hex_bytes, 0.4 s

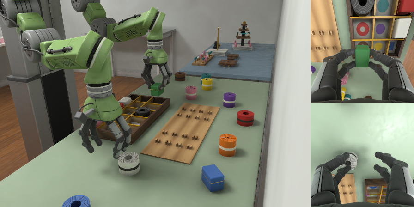R -139 365 602, 0 100 1, -92 0 40, 61, tips 19 -38 147, 18 38 147, -18 38 147, -18 -38 147. L -5 337 1028, 1 100 1, -90 1 44, 30, tips 18 23 146, 18 -24 146, -18 -23 146, -18 23 146. Base. Camera 439, -1 38 93, 100 3 0

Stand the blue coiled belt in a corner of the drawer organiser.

C937427FB800800800840800800800800800800800800800800800800C799D48047F77F57C8E09800800800800800800800800800800800800800800800
